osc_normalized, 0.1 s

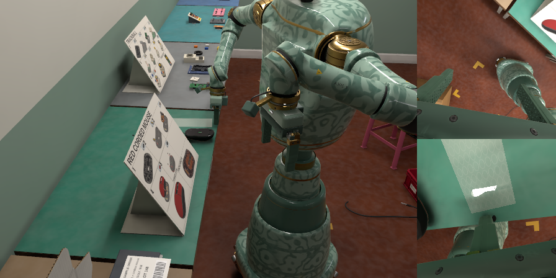R 221 -327 14, 9 17 -98, -41 -89 -19, 0. L 339 442 376, 0 0 -100, 0 -100 0, 110. Base. Camera 724 1137 903, -26 -81 -53, -95 31 -1

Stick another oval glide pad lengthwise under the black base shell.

[-0.008, -0.021, -0.003, 0.002, 0.004, -0.077, 1.00, 0.000, 0.000, 0.000, 0.000, 0.000, 0.000, -1.00, 0.000, 0.000, 0.000]
